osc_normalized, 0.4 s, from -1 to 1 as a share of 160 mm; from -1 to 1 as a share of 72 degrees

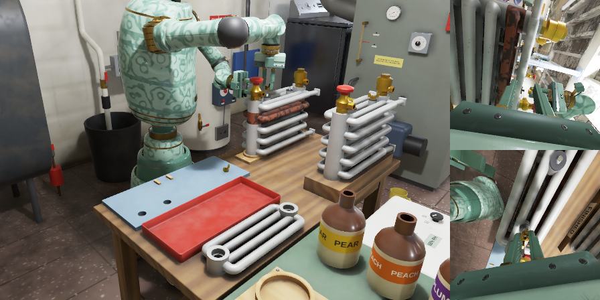R 455 -146 276, -1 0 -100, 100 -5 -1, 16. L 414 -3 225, 76 -65 1, 0 2 100, 34. Base. Camera 422 -1513 631, -8 90 -42, 99 10 2

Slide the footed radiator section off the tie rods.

[0.332, -0.238, 0.140, 0.000, 0.000, 0.000, 1.00, 0.294, -0.219, -0.050, 0.000, 0.000, 0.007, 0.38, 0.000, 0.000, 0.000]
